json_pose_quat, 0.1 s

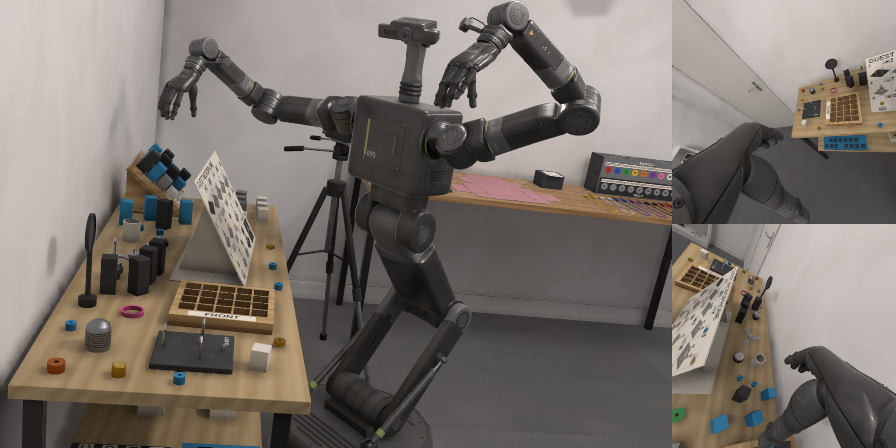R 431 -511 351, 0 0 -100, 91 42 0, 96, tips 15 -12 123, 21 106 124, 4 106 125, -13 107 122, -28 104 102. L 264 388 552, 0 0 -100, -100 0 0, 96, tips 15 12 123, 21 -106 124, 4 -106 125, -13 -107 122, -28 -104 102. Base. Camera 1538 1414 690, -66 -70 -27, -75 65 14
{"right": {"position": [0.431, -0.511, 0.351], "rotation": [0.001, -0.539, -0.842, -0.002], "gripper": 0.096, "thumb": [0.015, -0.012, 0.123], "index": [0.021, 0.106, 0.124], "middle": [0.004, 0.106, 0.125], "ring": [-0.013, 0.107, 0.122], "little": [-0.028, 0.104, 0.102]}, "left": {"position": [0.264, 0.388, 0.552], "rotation": [0.000, -0.707, 0.707, -0.002], "gripper": 0.096, "thumb": [0.015, 0.012, 0.123], "index": [0.021, -0.106, 0.124], "middle": [0.004, -0.106, 0.125], "ring": [-0.013, -0.107, 0.122], "little": [-0.028, -0.104, 0.102]}, "base": [0.000, 0.000, 0.000]}

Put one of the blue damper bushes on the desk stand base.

{"right": {"position": [0.432, -0.511, 0.351], "rotation": [0.000, -0.539, -0.842, -0.002]}, "base": [0.023, -0.006, 0.091]}
